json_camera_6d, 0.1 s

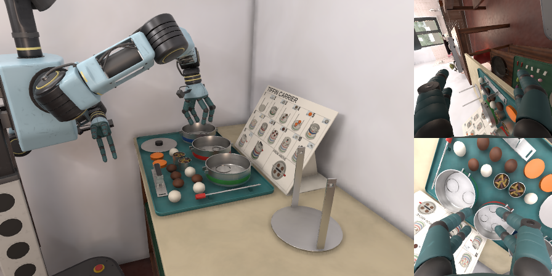R -24 -67 1051, 18 95 27, -80 -2 60, 39, tips 19 -25 131, 19 29 132, -19 29 132, -19 -30 132. L -368 30 1034, 39 70 -60, 1 65 76, 112, tips 19 66 131, 19 -66 131, -19 -66 131, -19 66 131. Base. Camera 523, -1 -93 -38
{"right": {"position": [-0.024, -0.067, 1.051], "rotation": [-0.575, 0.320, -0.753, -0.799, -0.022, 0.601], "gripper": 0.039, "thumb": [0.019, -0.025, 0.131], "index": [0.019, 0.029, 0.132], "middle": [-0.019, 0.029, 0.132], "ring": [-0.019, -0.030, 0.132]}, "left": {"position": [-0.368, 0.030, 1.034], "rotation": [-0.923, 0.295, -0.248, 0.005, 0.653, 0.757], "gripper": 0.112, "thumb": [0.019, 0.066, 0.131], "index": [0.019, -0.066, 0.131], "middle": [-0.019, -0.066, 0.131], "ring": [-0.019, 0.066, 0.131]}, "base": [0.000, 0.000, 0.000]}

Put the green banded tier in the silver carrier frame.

{"right": {"position": [-0.010, -0.006, 1.041], "rotation": [-0.479, 0.340, -0.809, -0.842, 0.082, 0.533], "gripper": 0.024, "thumb": [0.019, -0.021, 0.131], "index": [0.019, 0.021, 0.131], "middle": [-0.019, 0.021, 0.131], "ring": [-0.019, -0.021, 0.131]}, "left": {"position": [-0.368, 0.030, 1.034], "rotation": [-0.923, 0.295, -0.248, 0.005, 0.653, 0.757], "gripper": 0.112, "thumb": [0.019, 0.066, 0.131], "index": [0.019, -0.066, 0.131], "middle": [-0.019, -0.066, 0.131], "ring": [-0.019, 0.066, 0.131]}, "base": [0.000, 0.000, 0.000]}
